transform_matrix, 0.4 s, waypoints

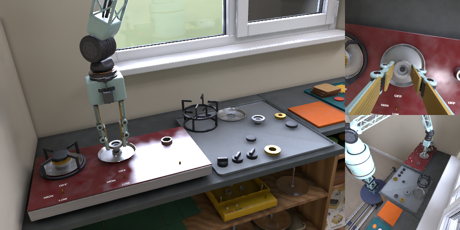R 692 -553 877, 0 0 -100, -100 1 0, 46. Base. Camera 749 416 1409, -25 -87 -43, -95 31 -7
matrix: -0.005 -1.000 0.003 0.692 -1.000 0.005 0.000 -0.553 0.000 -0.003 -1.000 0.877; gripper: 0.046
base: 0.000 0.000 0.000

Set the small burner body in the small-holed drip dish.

matrix: -0.006 -1.000 0.002 0.692 -1.000 0.006 -0.001 -0.553 0.001 -0.002 -1.000 0.864; gripper: 0.040
